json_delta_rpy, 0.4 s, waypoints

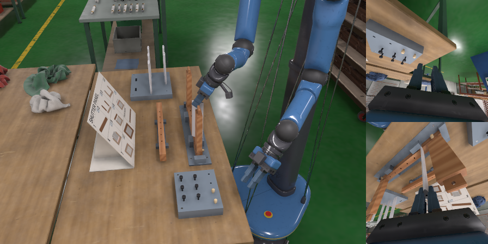R 456 -21 249, 36 -35 -86, 70 71 0, 11. L 453 374 141, 66 7 -75, -10 99 0, 24. Base. Camera 986 1000 982, -34 -74 -59, -90 43 -2

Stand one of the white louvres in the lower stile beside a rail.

{"right": {"position": {"x": 1.6, "y": -0.2, "z": -9.2}, "grip": 0.00}, "left": {"position": {"x": 0.2, "y": 0.2, "z": -0.2}}, "base": {"forward": -0.1, "left": -0.1, "turn_left": 0.0}}
